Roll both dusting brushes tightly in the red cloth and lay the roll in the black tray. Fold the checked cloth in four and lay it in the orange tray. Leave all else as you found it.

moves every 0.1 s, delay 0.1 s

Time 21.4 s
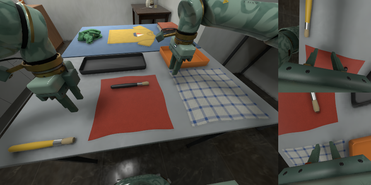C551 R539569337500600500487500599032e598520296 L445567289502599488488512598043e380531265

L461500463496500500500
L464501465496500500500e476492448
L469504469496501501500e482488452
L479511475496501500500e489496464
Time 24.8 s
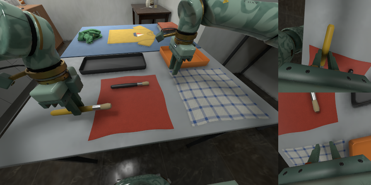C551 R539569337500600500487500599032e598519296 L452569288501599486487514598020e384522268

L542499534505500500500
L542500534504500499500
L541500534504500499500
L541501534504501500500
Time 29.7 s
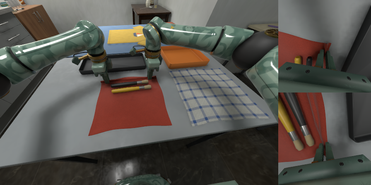C551 R514587345500600501487499599008e575529307 L457586337500600500488500599008e406537286

R501494500 L500494500
R501490499500500500495 L500490500
R500491499 L500491499
hold
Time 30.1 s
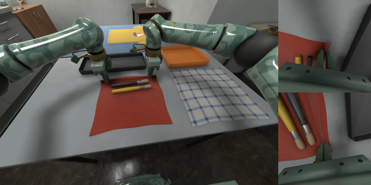C551 R514585345500600500487500599002e575528306 L457583337500600500488500599008e406536286

hold
hold
R501488494 L501488494
R502479487 L501479487
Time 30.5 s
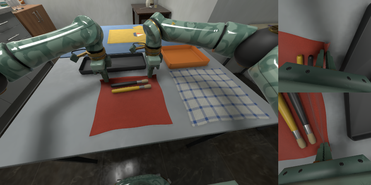C551 R514584345500600500487500599002e575527306 L457583337500600500488500599008e406535286

R503478477 L503478478e490488494
R504484470 L504484470
R505491467 L504491466
R505496465499501499500 L504496464
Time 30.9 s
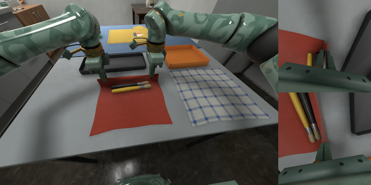C551 R515576337499600501487499599002e580523304 L458575328500600500488500599008e402530283

R505498463 L505498463
R505500463 L505500463
R506504464 L505503464
R505509466e510512498 L504508465
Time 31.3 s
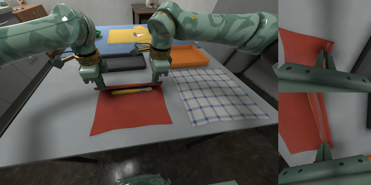C551 R517575322500600501488499599002e586523302 L460574313500600501487499599008e396527279

R504514470e508514499 L503514469
R503518475 L503518474
R503518480 L503518480
R502515485 L502515485
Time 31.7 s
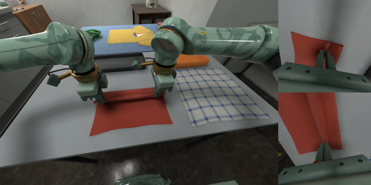C551 R519581309500600500488500599002e590528302 L462579300500600500487500599008e393529277

R501510491 L501510491
R501504497500500500512 L501504496500500500505
R501501498 L500501498
R501500496 L501500496
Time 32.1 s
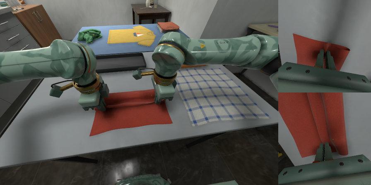C551 R520585305500600500488500599014e591531301 L463584296500600500487500599014e392532277

R501500491 L501499491
R502499487 L502498486
R502497483 L502497482
R502493480500499500512 L502494480500500500512
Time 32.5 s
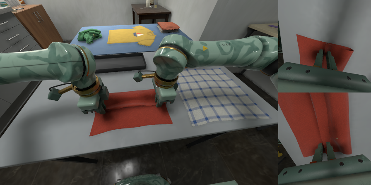C551 R520585301500600500488500599014e592531301 L463584292500600500487500599013e392530277

R503484478 L502485479e499489498
R503478478500500500512 L503478478499500500512
R503486476 L503486476
R503498476 L503497476
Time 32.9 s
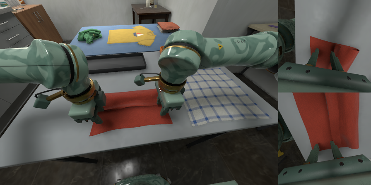C551 R521579293500600500487500599038e592528301 L464579284500600500487500599037e392526276

R502503485 L502502484
R501502494
hold
hold
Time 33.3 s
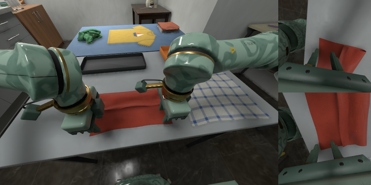C551 R522579286500600500487500599038e592528301 L465578278500600500487500599037e392524276

hold
hold
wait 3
R496507501 L500507500
R494514502500499500500 L501515500500499499500
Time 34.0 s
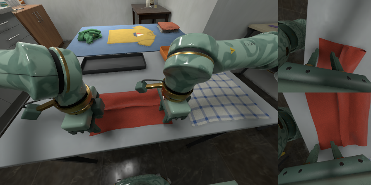C551 R521580287500600500487500599038e591529301 L465579278500600500487500599037e392525276

R495517502 L501517501
R498515500500498500500 L501515500500498500500
R500510499 L500510500
R500505499501500500490 L500505500501500500491
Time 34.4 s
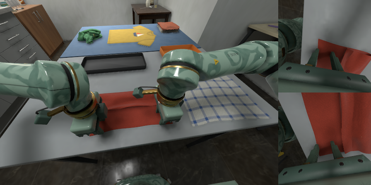C551 R520586287500600500485500599038e590532302 L465585278500600499485501599037e392529277

hold
R500502500500500500490 L500500500500500500490
R500503500 L500501500500500500490
R500503500500500500491 L500501500500500500490
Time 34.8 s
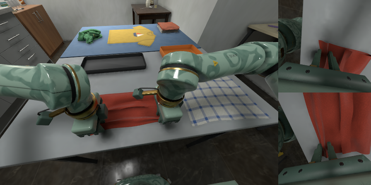C551 R520587287500600500485500599018e590532302 L465586278500600500485500599018e392530277

L500501500500500500491
R501502500500500500495 L500500500500500500493
R501503500500500500495 L500501499500500500495
hold
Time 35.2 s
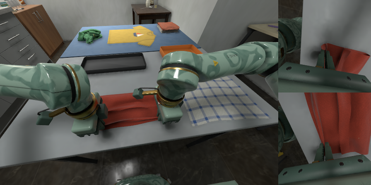C551 R520586287500600500485500599006e590532302 L465586278500600500485500599002e392530277

R501502500 L499500499
R501499500 L499497500
R501495500 L499493500
R501491499 L499490499
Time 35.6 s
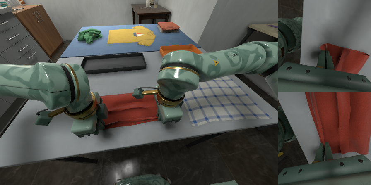C551 R520586287500600500485500599004e590532302 L465585278501600500485500599002e392530277

R501492499 L500492499
hold
hold
hold
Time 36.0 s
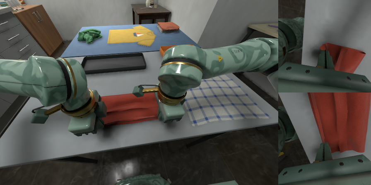C551 R520584287500600500485500599002e590531302 L465583278501600500485500599002e392527276

R499488504 L499488505
R498477511 L498477512
R497472518 L496472519
R496472525 L496473525e500488497
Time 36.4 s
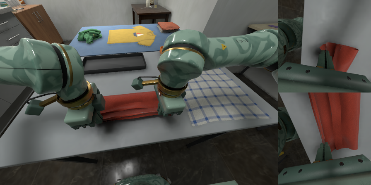C551 R519578290500600500485500599002e590528302 L465576282501600500486500599002e392524276

R495477533 L495478533e502494500
R495485537 L494485537e504497502
R495493539 L494493540e506503505
R494497541500500500500 L494498541501500501500
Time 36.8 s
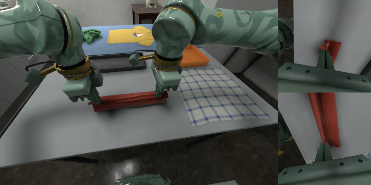C551 R517570305500600500486500599002e589521301 L462568296501600499485501599002e393521275

R494504541 L494504540
R493509540 L494509541
R494515536 L494516537
R495521534 L495521533
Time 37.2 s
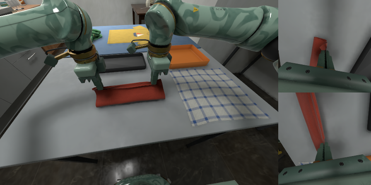C551 R514573324500600499485501599002e583521303 L459572316500600499486501599002e397526280

R496524527 L496524527
R497524522 L497524522
R497521516 L498521516
R498517512 L499517512
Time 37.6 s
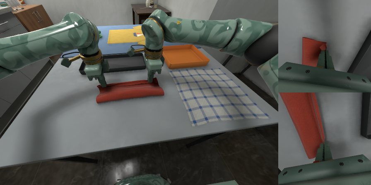C551 R513581334500600499485501599002e579525305 L458580325500600499486501599002e399532282

R499510506 L499510506
R499504502501500501512 L500504502501500500512
R499501501 L500501501
R499500503500500500500 L500500503500500500500
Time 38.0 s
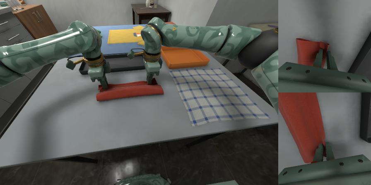C551 R513585336500600500485500599014e578528306 L458584328500600500486500599014e401536283

R498499510 L499499510
R498496516 L498496516
R499484512 L498485512
R500472501500500500518 L499472502500500500518
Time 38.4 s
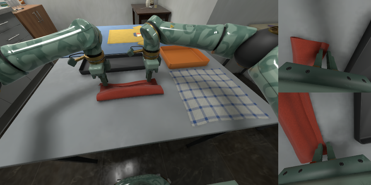C551 R512584341500600500485501599014e575528306 L457583332500600500486501599014e403536284

R504469485 L499469485
R508475473501500500540e519491494 L498475472501500500540
R510486467501500500531 L497486466500500500531
R511496466500500500515 L496495465500500500520
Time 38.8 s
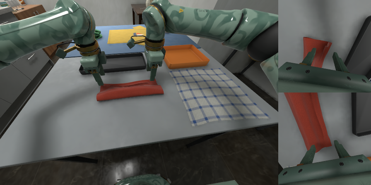C551 R514573334500600501486499599063e578522305 L456572325500600501486499599063e400529282

R509504471 L497504470e485503490
R507508478 L498508478
R504506488 L499507488
hold
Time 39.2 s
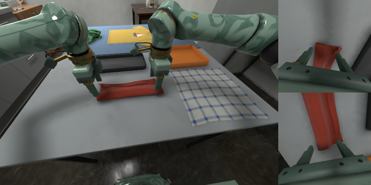C551 R517575323500600501485499599076e586523303 L455574315500600501486499599076e393528278

L500500498
hold
R501502500 L501501499
R506511501 L506511498
R511521501 L511522497
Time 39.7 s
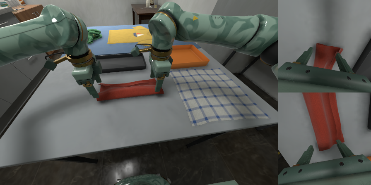C551 R518576323500600500485500599076e587525303 L456575314500600500485500599076e393530278

R509526501 L508525497
R503524500500500500469 L503522498500500500469
R500514499 L500514499
R500505499500500500460 L500506500500500500460
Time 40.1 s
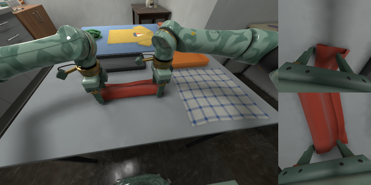C551 R521585324500600500485500599062e589529302 L458584313500600500486500599068e394535279

R501500499500500500490 L501500499500500500490
R500499500500500500490 L500499499500500500490
R500499500500500500490 L500499500500500500490
R500500499500500500490 L500500500500500500490
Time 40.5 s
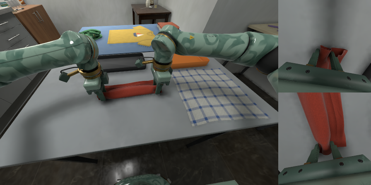C551 R521587324500600500485500599020e589530302 L458585313500600500485500599019e394536279

R500500499500500500490 L500500499500500500490
R500500500500500500490 L500500499500500500490
R500500500500500500492 L500500499500500500492
R500500499500500500493 L500500500500500500493
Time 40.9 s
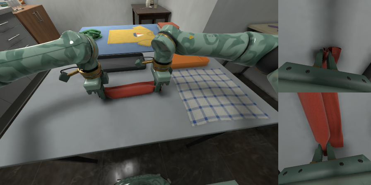C551 R521587324500600500485500599014e589530302 L458585313500600500485500599014e394536279

R500500499501500500495 L499500500500500500495
hold
R501500500500500499500
hold
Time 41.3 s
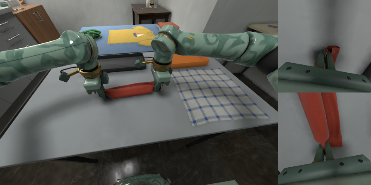C551 R520587324499600500485500599007e589530302 L458585313501600500485500599006e394536279

hold
hold
R500486501 L499485500
R499471502 L497470502
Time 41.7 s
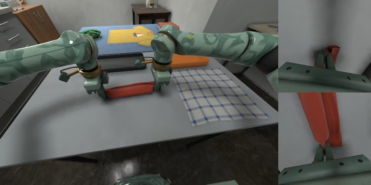C551 R521586324500600500485500599007e589530302 L458585313501600500485500599006e394536279

R494462507501499500500 L494463508501499501500
R489464513502499501500 L490464514502499501500
R483472522504500501500 L484472522504500501500
R479480528506500501500 L479481529506500501500
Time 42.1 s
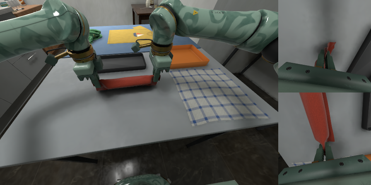C551 R517572328499600502485498599007e586522303 L455570318500600502485498599006e395527278

R475490531507500501500 L474490532506500501500
R472498533507500501500 L472498533506500501500e496512499
R471503533507500501500 L472503533507499501500
R472505533507500501500 L472505534507499501500
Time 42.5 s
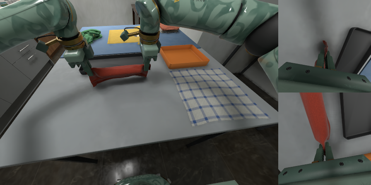C551 R506568342499599510485490598007e574519305 L444567332499599510485490598006e393527277

R476506535508499502500 L476505535508500502500
R480507537509499502500 L481507537509500502500
R486509541511500502500 L487508541511500502500
R490511542513500502500 L491510542513500502500
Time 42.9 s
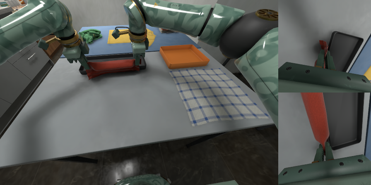C551 R497571357497598521484479596007e560521307 L435570347497598521485479597006e394533278

R494514540511500502500 L494513540511500502500
R495517535507500502500 L496516535507500501500
R496519528504500501500 L497519528504500501500
R497520521 L498520520
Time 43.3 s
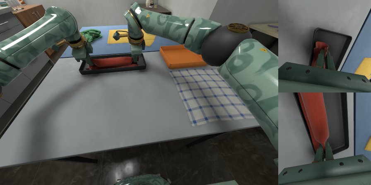C551 R494578374494594533485467593007e549528307 L432577364495595532485467593006e402541283

R498518514 L498517513
R498514509 L499513509
R499508505 L500507505
hold
